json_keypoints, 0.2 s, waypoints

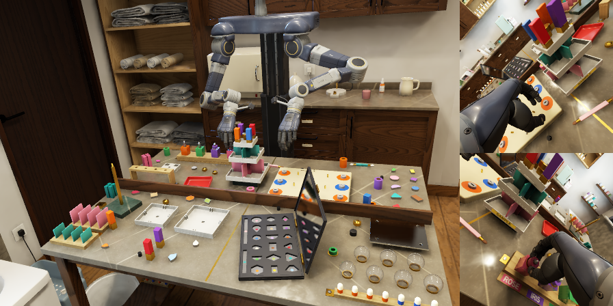R 452 15 89, 6 0 -100, 97 24 6, 17, tips 15 28 124, 23 59 126, 6 60 125, -10 43 56, -22 42 51. L 463 300 133, 3 1 -100, -100 0 -3, 26, tips 15 -26 124, 23 -67 126, 6 -68 126, -10 -40 66, -21 -39 59. Base. Camera 1787 872 752, -77 -50 -40, -51 86 -9
{"right": {"points": [445.0, 15.0, 208.7, 434.4, 10.5, 87.8, 469.9, 19.3, 89.9], "thumb": [14.8, 28.1, 124.2], "index": [23.3, 59.3, 125.6], "middle": [6.1, 60.1, 125.3], "ring": [-9.9, 42.7, 55.6], "little": [-21.9, 42.2, 50.7]}, "left": {"points": [459.4, 299.2, 252.5, 439.8, 299.9, 131.9, 486.1, 299.8, 133.3], "thumb": [15.2, -26.3, 124.4], "index": [23.4, -67.4, 125.9], "middle": [6.4, -67.9, 125.6], "ring": [-9.7, -40.0, 66.3], "little": [-21.4, -38.9, 59.3]}, "base": [0.0, 0.0, 0.000]}

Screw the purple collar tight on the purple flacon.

{"right": {"points": [447.6, 20.3, 207.2, 443.7, 21.6, 86.8, 459.8, 7.1, 88.1], "thumb": [16.4, 46.0, 118.5], "index": [21.4, 48.3, 121.8], "middle": [5.9, 52.3, 122.1], "ring": [-10.1, 42.1, 56.0], "little": [-21.6, 42.2, 50.9]}, "left": {"points": [460.0, 299.2, 252.4, 440.0, 299.8, 131.8, 487.1, 299.7, 133.2], "thumb": [15.3, -25.9, 124.9], "index": [23.4, -68.3, 125.9], "middle": [6.1, -68.2, 125.6], "ring": [-9.7, -40.0, 66.4], "little": [-20.4, -39.0, 59.3]}, "base": [0.1, 0.0, 0.000]}
